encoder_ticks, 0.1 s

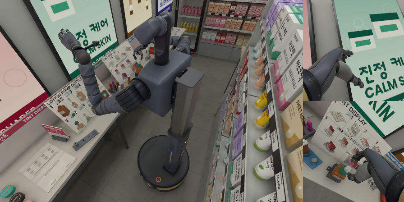R joints 65 70 -68 96 75 -53 11, 578 -376 1014, 0 0 -100, 96 27 0, 40, tips 15 19 124, 24 74 125, 7 74 125, -10 40 66, -22 39 60. L joints 48 8 -8 122 12 -66 29, 611 132 1367, 81 -41 -41, -50 -16 -85, 96, tips 15 12 123, 21 -106 124, 4 -106 125, -13 -107 122, -28 -104 102. Torso joints 763. Base. Camera -308 520 1731, 44 -53 -72, -79 -62 -3
2786,2845,1279,3144,2896,1443,2177,40,15,19,124,24,74,125,7,74,125,-10,40,66,-22,39,60,2592,2134,1958,3435,2190,1293,2374,96,15,12,123,21,-106,124,4,-106,125,-13,-107,122,-28,-104,102,763,0,0,2048

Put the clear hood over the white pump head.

2798,2846,1289,3147,2910,1423,2165,57,15,10,124,24,83,125,7,83,125,-10,40,66,-21,39,59,2591,2134,1958,3436,2190,1294,2374,96,15,12,123,21,-106,124,4,-106,125,-13,-107,122,-28,-104,102,763,0,0,2048
